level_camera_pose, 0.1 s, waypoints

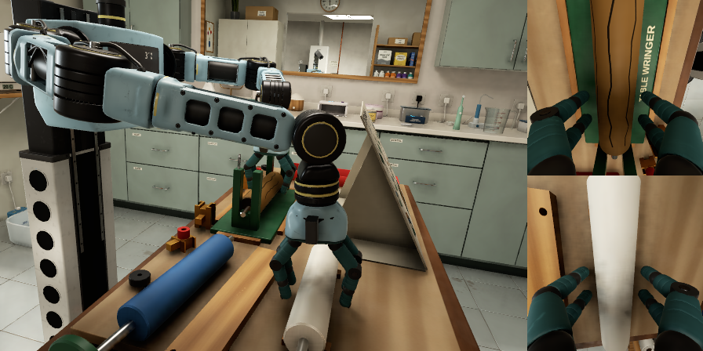R 96 295 452, 10 99 -3, 96 -11 -27, 68, tips 19 -42 131, 19 42 131, -19 42 131, -19 -42 131. L 31 271 855, 0 100 0, -96 0 27, 68, tips 18 42 131, 19 -42 131, -19 -42 131, -19 42 131. Base. Camera 340, 2 28 96, 100 -6 0
R524574363510599497596489473068t500500500i500500500m500500500r500500500 L508568464500600500404500527068t500500500i500500500m500500500r500500500 B500500500

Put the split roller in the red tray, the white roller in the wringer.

R524574363510599497596489473057t500509500i500492500m500492500r500509500 L508568464500600499404500527056t500491500i500509500m500509500r500491500 B500499500
